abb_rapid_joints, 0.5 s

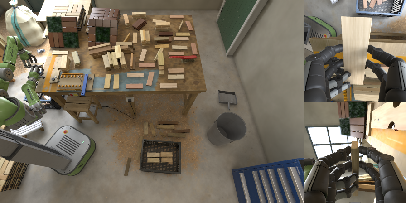R joints -67 30 -1 54 79 43 83, 492 381 876, 87 49 -11, -9 -6 -99, 9, tips 18 -13 146, 18 13 146, -18 12 147, -18 -13 146. L joints 32 7 78 16 129 136 -53, 483 448 880, -9 -5 -99, 87 49 -10, 45, tips 18 30 146, 18 -31 146, -18 -31 146, -18 30 146. Torso joints 671. Base. Camera 127 -971 2091, 40 20 -89, 47 -88 2
T_ROB_R: MoveAbsJ [-66.9,29.7,-1.1,53.9,79.1,43.2,82.9], vmax, fine, tool0;
T_ROB_R: g_MoveTo 9.3;
T_ROB_R: Set_thumb [18.5,-12.7,146.3];
T_ROB_R: Set_index [18.4,12.5,146.0];
T_ROB_R: Set_middle [-18.4,12.2,146.5];
T_ROB_R: Set_ring [-18.4,-13.1,146.0];
T_ROB_L: MoveAbsJ [31.6,6.9,77.6,16.5,128.7,136.0,-53.3], vmax, fine, tool0;
T_ROB_L: g_MoveTo 45.0;
T_ROB_L: Set_thumb [18.4,30.2,145.9];
T_ROB_L: Set_index [18.4,-30.7,146.3];
T_ROB_L: Set_middle [-18.4,-31.1,146.4];
T_ROB_L: Set_ring [-18.4,29.9,145.9];
Set_torso [670.6];
Set_base [0.0,0.0,0.0];

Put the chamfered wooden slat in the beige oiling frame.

T_ROB_R: MoveAbsJ [-66.9,29.5,-1.0,54.1,79.2,43.1,82.8], vmax, fine, tool0;
T_ROB_R: g_MoveTo 0.0;
T_ROB_R: Set_thumb [18.4,15.1,130.9];
T_ROB_R: Set_index [18.4,-23.7,123.4];
T_ROB_R: Set_middle [-18.4,-26.2,122.0];
T_ROB_R: Set_ring [-18.4,23.7,122.9];
T_ROB_L: MoveAbsJ [31.7,7.0,77.6,16.5,128.8,136.1,-53.3], vmax, fine, tool0;
T_ROB_L: g_MoveTo 59.3;
T_ROB_L: Set_thumb [18.4,38.3,145.9];
T_ROB_L: Set_index [18.4,-38.9,146.6];
T_ROB_L: Set_middle [-18.4,-39.3,146.5];
T_ROB_L: Set_ring [-18.4,37.9,146.0];
Set_base [-0.1,0.0,0.0];
